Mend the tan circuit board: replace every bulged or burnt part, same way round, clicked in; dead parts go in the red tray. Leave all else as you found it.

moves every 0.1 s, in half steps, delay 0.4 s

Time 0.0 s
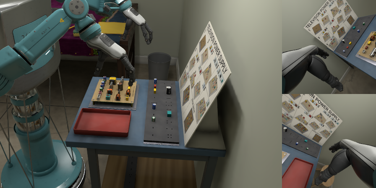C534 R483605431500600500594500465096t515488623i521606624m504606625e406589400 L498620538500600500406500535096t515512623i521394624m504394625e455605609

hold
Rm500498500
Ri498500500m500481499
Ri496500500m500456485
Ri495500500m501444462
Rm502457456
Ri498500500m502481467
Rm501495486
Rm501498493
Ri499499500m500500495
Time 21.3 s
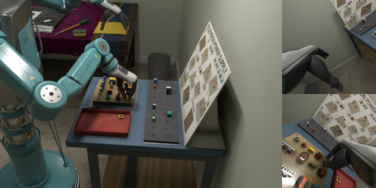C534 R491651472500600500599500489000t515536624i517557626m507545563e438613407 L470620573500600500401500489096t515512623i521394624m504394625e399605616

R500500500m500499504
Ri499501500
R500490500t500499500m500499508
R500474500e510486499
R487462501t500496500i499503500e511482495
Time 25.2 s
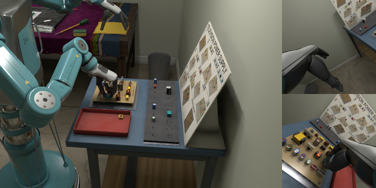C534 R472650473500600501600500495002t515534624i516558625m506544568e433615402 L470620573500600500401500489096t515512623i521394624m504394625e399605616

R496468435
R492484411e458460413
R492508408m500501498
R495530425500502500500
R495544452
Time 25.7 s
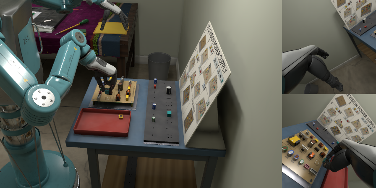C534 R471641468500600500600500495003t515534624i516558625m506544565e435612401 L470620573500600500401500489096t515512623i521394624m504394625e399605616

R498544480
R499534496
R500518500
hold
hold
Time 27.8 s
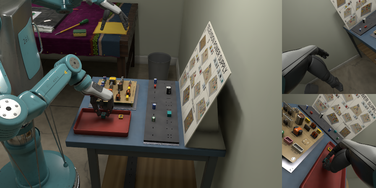C534 R470656449500600500600500494009t515530624i516562625m506545563e419608382 L470620573500600500401500489096t515512623i521394624m504394625e399605616

R518444502t500500501m500500502
R541448502t500504501i500496500m500500503e531478509
R572468506t501503500m500500502
R595490506t500502500i500499500m500500502
R603498506t500503499i500498499
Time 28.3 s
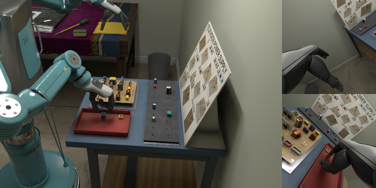C534 R470651449500600500600500494015t515526624i515568625m507544572e420607382 L470620573500600500401500489096t515512623i521394624m504394625e399605616

R603500506t500507498i501494498m500500499
R603500506t500501500i500499500m499500500
R605500505t500503500i500497500m500500499
R605500505t501505499i501495499m500500497e544488549
R602500505t500498501i500502501m500500501
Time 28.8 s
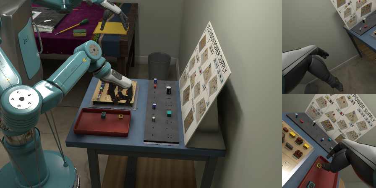C534 R489644450499600499600501494010t515529624i515565625m507544574e430604388 L470620573500600500401500489096t515512623i521394624m504394625e399605616

R597500506t500496501
R585502505i499505501
R564502503
R540502501
R518504502
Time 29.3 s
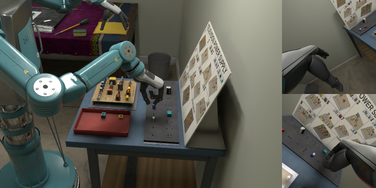C534 R516644452499600500600501494002t516535623i516559624m506544572e441603401 L470620573500600500401500489096t515512623i521394624m504394625e399605616

R506506500
hold
hold
hold
hold
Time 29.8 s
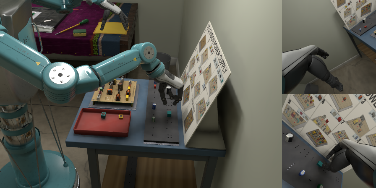C534 R531644453499600500600501494009t515530625i515564625m506544574e447600412 L470620573500600500401500489096t515512623i521394624m504394625e399605616

hold
R500516500
R499532499
R499540499
R500538500
R500530500
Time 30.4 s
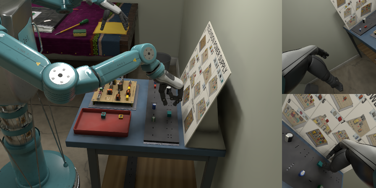C534 R531645453500600500600500494009t515530625i515564625m506544574e447601411 L470620573500600500401500489096t515512623i521394624m504394625e399605616

R500522500t500504500i500498500
R500512500t500506500i500496500
R500506503t500506500
Rt500505500i500496500
R500502500t500502499i500498499
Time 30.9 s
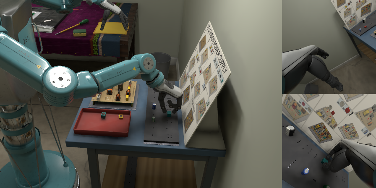C534 R531654452500600499600500494009t515530625i515564625m506544574e446604413 L470620573500600500401500489096t515512623i521394624m504394625e399605616

Rt501506498i501494498m500500498
Rt501509497i502491497m500500497
hold
R500490500m500500497
R500474500m500500497
R500454500501498499500m500500497
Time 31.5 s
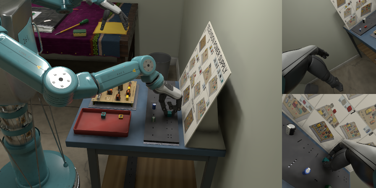C534 R531655453500600500600500494003t515535624i516561625m506544574e446605413 L470620573500600500401500489096t515512623i521394624m504394625e399605616

R499442501e507474485
R489442503500484500500m500500497
R473452509501458501500
R460470513501438501500
R454486513500430500500m500500497
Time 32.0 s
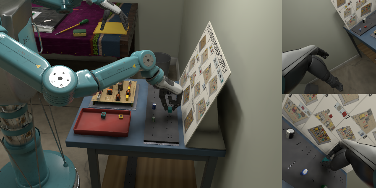C534 R531649453501600500600499495002t515535624i516560625m506544569e446603412 L470620573500600500401500489096t515512623i521394624m504394625e399605616

R453496515500428500500
R452500516500428500500
R454502516501428501500t501509497m500501498
R453502517501426501500
R453500515501426501500
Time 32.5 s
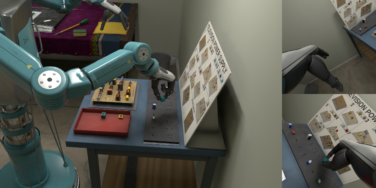C534 R522640455501600500592500539002t515535624i516560625m506544565e444599402 L470620573500600500401500489096t515512623i521394624m504394625e399605616

R453500515500428500500
R453500517500428500500
R453502517501428501500
R454502516500428503500
R453500517499428501500
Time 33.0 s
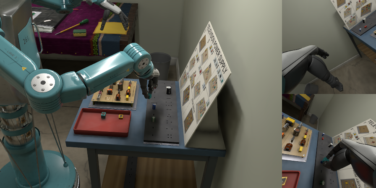C534 R510640460500600500549500587003t515535624i516560625m506545563e441599398 L470620573500600500401500489096t515512623i521394624m504394625e399605616

R452500516500428500500e519490529
R452500516500428500500
R453500515500428500500
R453502515499428501500
R454500516499428501500
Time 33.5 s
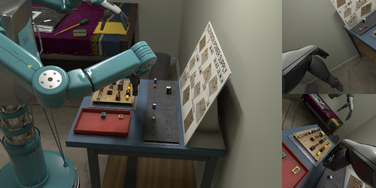C534 R497640464500600500485500599003t515535624i516560625m506545563e444599403 L470620573500600500401500489096t515512623i521394624m504394625e399605616

R453500517500428500500
R453500517500428500500e518486533
R453500517499428501500t502508498i500492498e521468527
R456504515497430500500e521462524
R456516515500432500500e518464524
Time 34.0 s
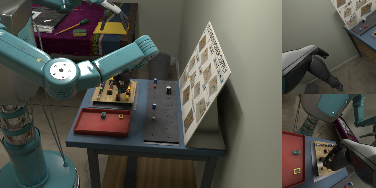C534 R485640468500600501427500569003t515535624i516560625m506545563e449597412 L470620573500600500401500489096t515512623i521394624m504394625e399605616

R466528511500450500500e511478520
R483538505500476500500e504498516
R496534501
R500522500
R500510500500500500500
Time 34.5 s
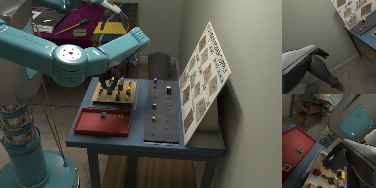C534 R473642472500600500401500512003t516535624i515561625m506545563e453590419 L470620573500600500401500489096t515512623i521394624m504394625e399605616

hold
hold
hold
hold
hold
